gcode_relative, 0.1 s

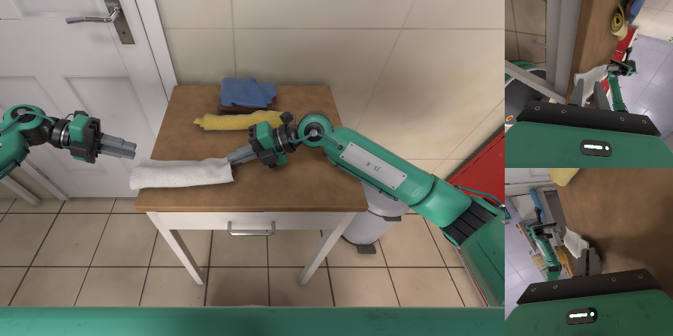R 523 48 831, 0 87 -49, 0 -49 -87, 3. L 539 306 841, 0 -92 -40, 8 -40 91, 20. Base. Head 0 52. Camera 129 1 1299, 61 0 -79, 0 -100 0

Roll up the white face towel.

T1 G91 G1 X0.0 Y0.0 Z0.0 A0.0 B0.0 C0.0 S0.0
T2 G91 G1 X0.5 Y5.4 Z-5.1 A-2.0 B0.9 C0.4 S20.4
